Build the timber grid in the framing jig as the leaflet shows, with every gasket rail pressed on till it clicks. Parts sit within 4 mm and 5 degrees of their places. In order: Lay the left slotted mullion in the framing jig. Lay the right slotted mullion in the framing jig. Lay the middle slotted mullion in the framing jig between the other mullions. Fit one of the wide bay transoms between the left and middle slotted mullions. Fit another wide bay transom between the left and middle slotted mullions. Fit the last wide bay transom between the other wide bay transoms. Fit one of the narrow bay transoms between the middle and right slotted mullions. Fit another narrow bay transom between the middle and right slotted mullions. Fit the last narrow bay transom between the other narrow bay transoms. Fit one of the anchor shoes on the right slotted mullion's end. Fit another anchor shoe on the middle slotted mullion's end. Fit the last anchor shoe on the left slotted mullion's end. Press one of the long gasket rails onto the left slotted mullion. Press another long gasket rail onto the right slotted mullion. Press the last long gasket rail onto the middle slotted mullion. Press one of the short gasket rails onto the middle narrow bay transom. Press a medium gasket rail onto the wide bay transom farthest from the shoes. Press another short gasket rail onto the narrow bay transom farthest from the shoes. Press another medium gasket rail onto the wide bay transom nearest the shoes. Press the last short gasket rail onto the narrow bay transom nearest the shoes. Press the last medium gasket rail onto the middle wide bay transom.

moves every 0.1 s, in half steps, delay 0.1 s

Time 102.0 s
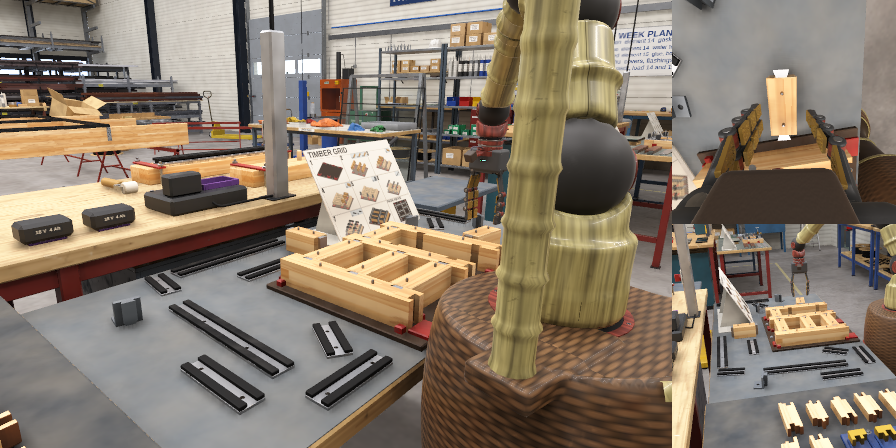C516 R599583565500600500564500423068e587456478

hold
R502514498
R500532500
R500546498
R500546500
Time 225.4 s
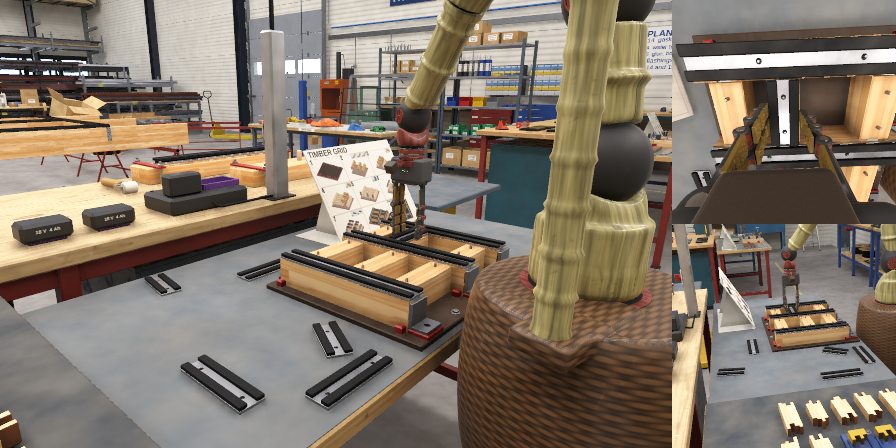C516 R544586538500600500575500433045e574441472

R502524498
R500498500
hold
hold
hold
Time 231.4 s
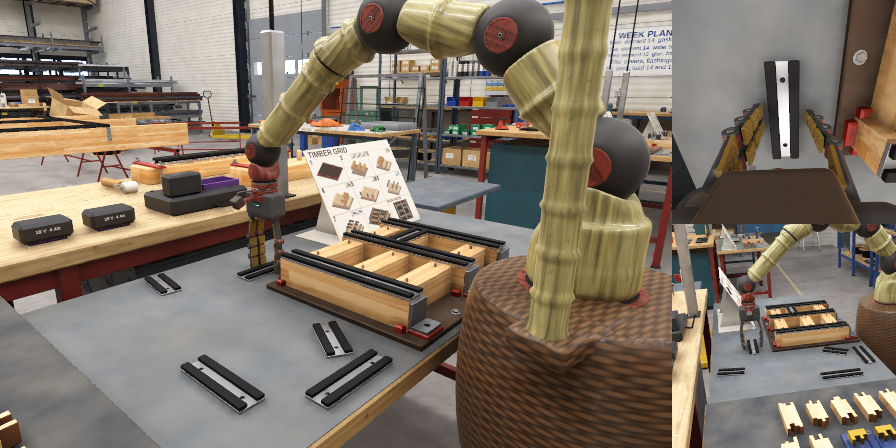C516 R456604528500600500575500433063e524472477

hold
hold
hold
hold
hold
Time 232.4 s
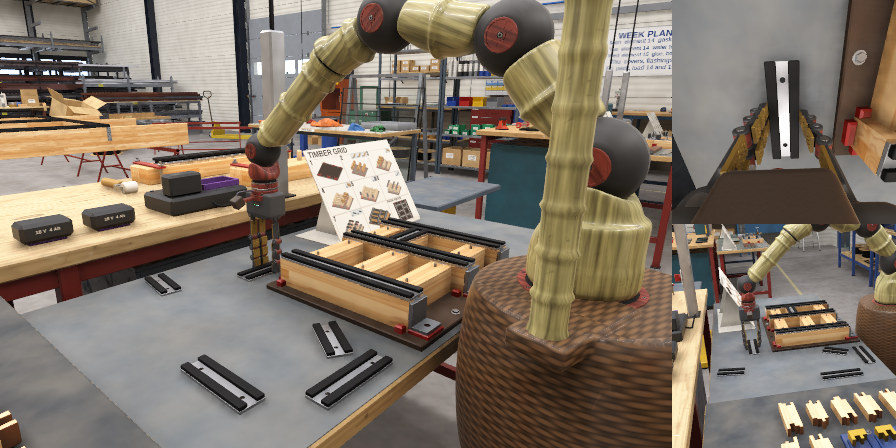C516 R456603528500600500575500433045e524471476

R512412498
R524402496
R537402492
R559416486500500500500
R576434481
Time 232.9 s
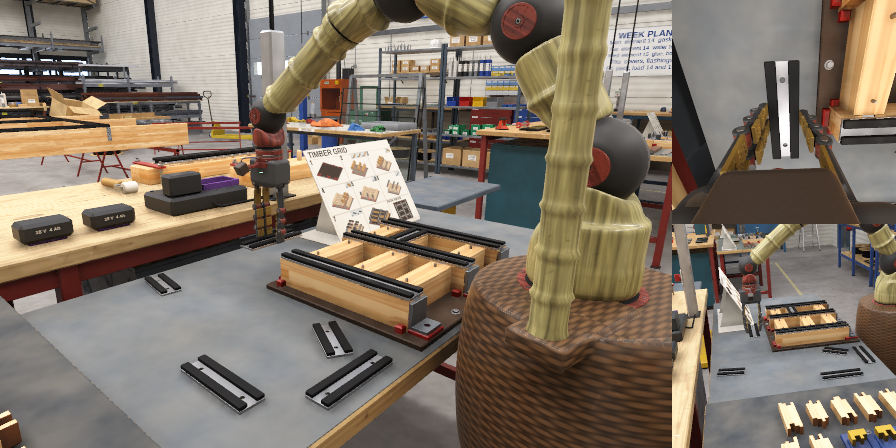C516 R461582527499600500575501434045e532457471

R591458477
R597476476
R601496475
R600504477
R587520477
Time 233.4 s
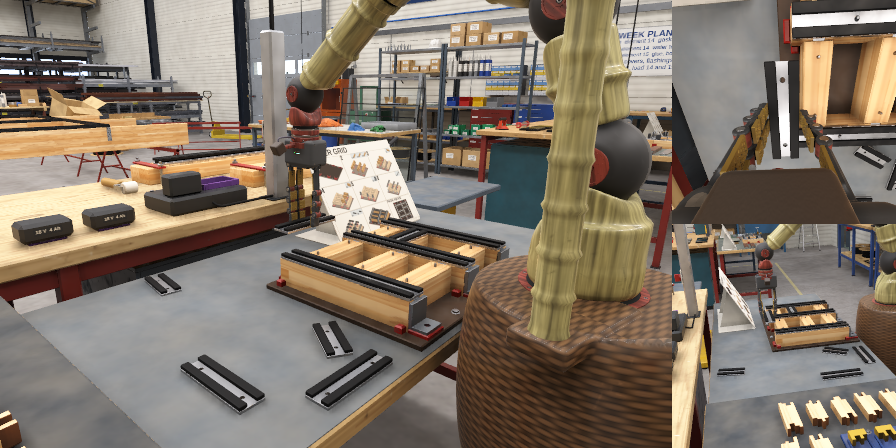C516 R483573521498600501575502434045e549443464

R570530482
R541534491
R518528497
R504514499
R502502500
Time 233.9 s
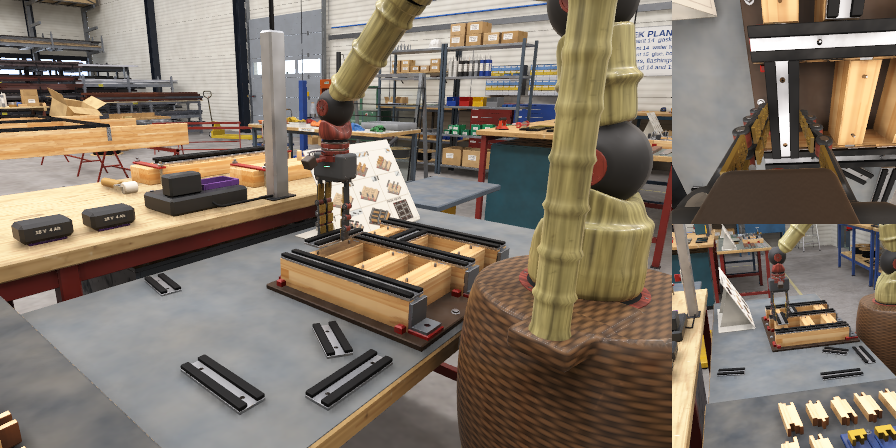C516 R498581518499600500575500433045e554442463

hold
hold
hold
R502500498
R499504496502500502500
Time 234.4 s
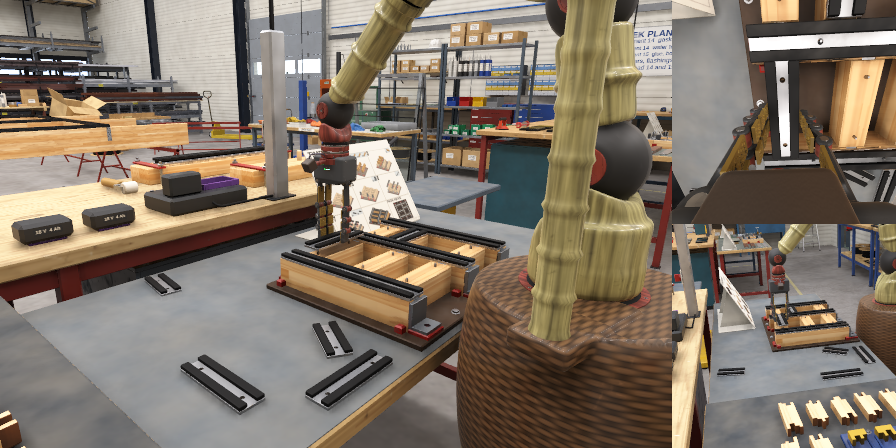C516 R498581518499600500575501433045e554442463

R499506494
R501506496
R504506499
R504506501
R502506500
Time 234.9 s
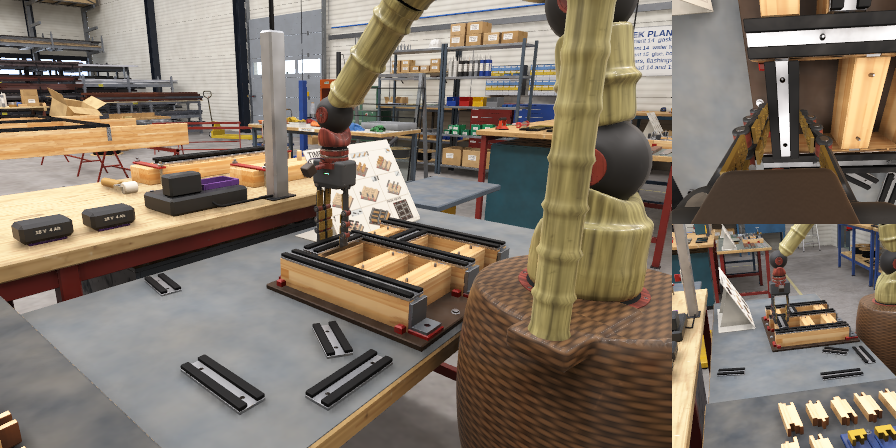C516 R497584517499600501575502434045e553443463

R502506498
R502506498
R504506499
R504510499
R504514499
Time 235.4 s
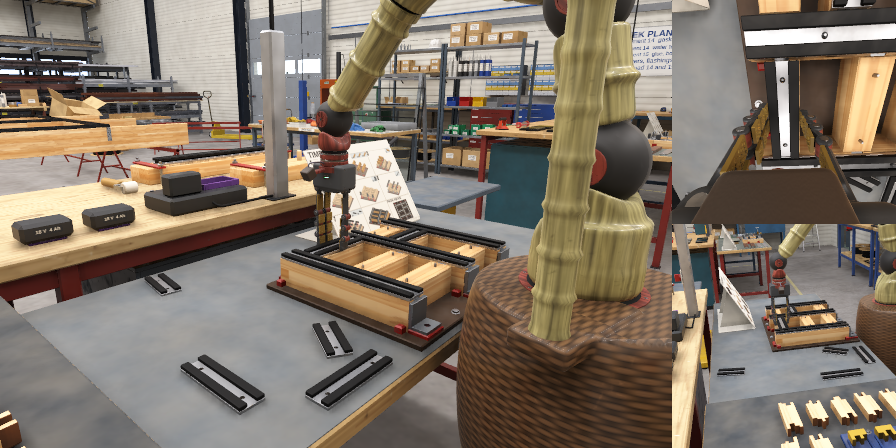C516 R497586517499600501575501434045e552444464

R504520499
R504524499
R504524499
R502498500500500500500
hold
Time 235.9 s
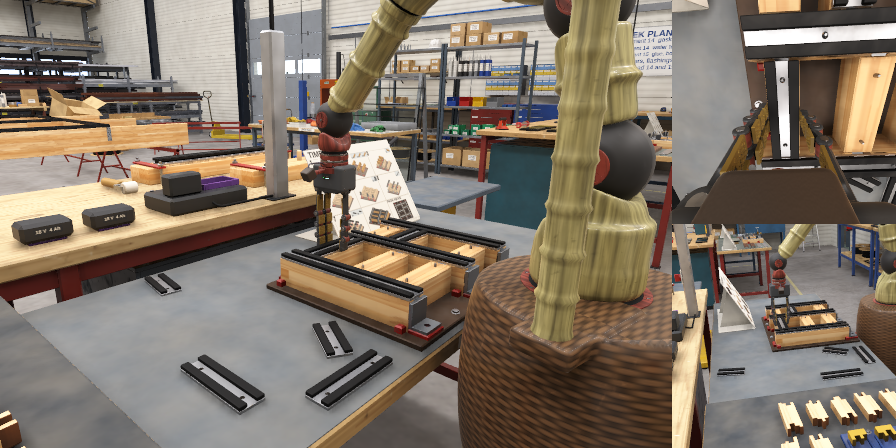C516 R497586517499600501575501433045e551444465

hold
hold
hold
hold
R504496499
hold
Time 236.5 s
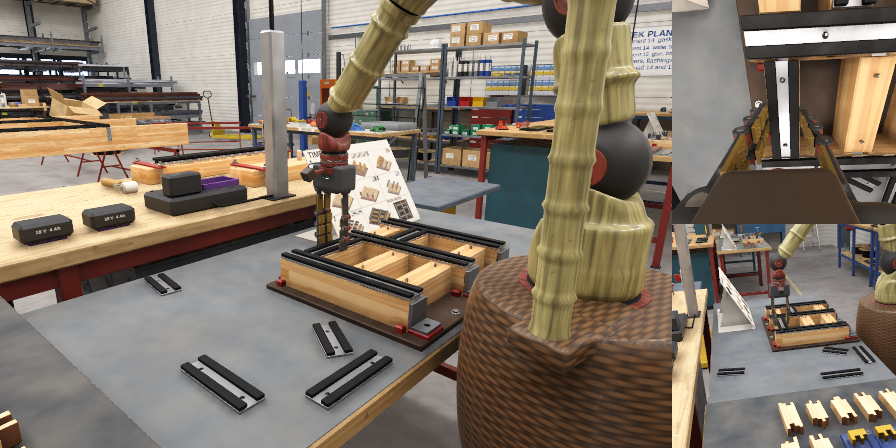C516 R497586517499600501575501433045e552444464

hold
hold
R502496500500500500513
hold
hold
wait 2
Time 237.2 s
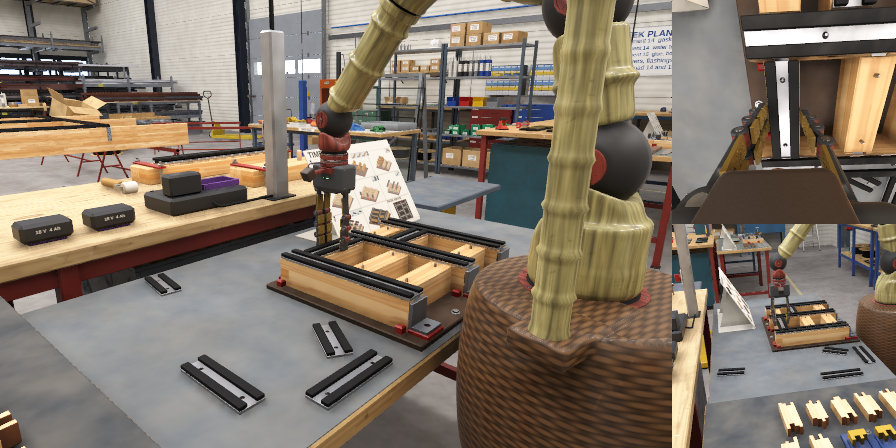C516 R497586517499600501575501433051e552444464

hold
R502492498500500500505
R500476498
R487460496500496502500
R454458491500490502500
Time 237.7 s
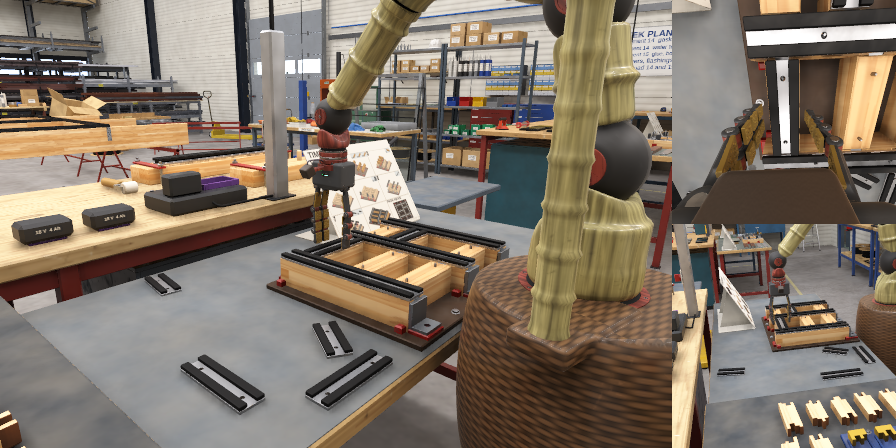C516 R497583517499600501575501434063e553443463

R425466488500480500500
R411478486500470498500
R413488486500464500500
R417490487500462502500
R421492487500460502500
